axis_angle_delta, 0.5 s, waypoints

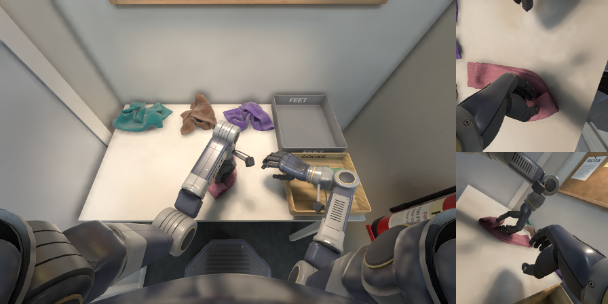R 406 -160 883, 29 50 -82, 42 70 57, 45, tips 15 16 124, 21 77 125, 4 77 125, -12 77 121, -28 79 109. L 391 32 835, -51 46 -73, -54 49 68, 17, tips 15 -31 124, 21 -63 125, 4 -63 125, -12 -62 122, -28 -64 109. Base. Head 0 58. Camera 102 -1 1508, 53 0 -85, 0 -100 0

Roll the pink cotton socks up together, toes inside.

right position: 0.0 0.0 0.0; gripper: 4.5; thumb: 0.0 0.0 0.0; index: -0.1 0.0 0.1; middle: 0.0 0.0 0.0; ring: 0.0 0.0 0.0; little: 0.0 0.0 0.0
left position: 0.5 -0.4 0.0; rotation: -0.84 -0.54 -0.07 1.1; gripper: 2.6; thumb: 0.0 0.4 0.0; index: 0.0 -0.5 0.0; middle: 0.0 -0.4 0.0; ring: 0.0 -0.6 0.0; little: 0.0 -0.6 0.0
base: 0.0 0.0 0.0
